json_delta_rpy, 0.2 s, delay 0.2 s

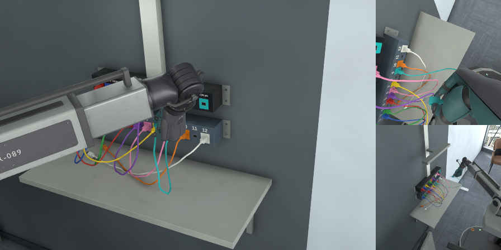R 614 -202 287, 30 90 -33, 1 -35 -94, 0, tips 13 39 121, 18 61 122, 7 32 69, -8 29 64, -17 31 56. Base. Camera -254 -810 820, 76 45 -46, 49 -87 -5

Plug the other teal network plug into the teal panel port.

{"arm": {"position": {"x": 43.3, "y": -11.2, "z": -8.4}, "rotation": {"roll": 6.0, "pitch": -0.5, "yaw": -4.6}, "thumb": {"thumb_x": 1.4, "thumb_y": 0.5, "thumb_z": 0.2}}}
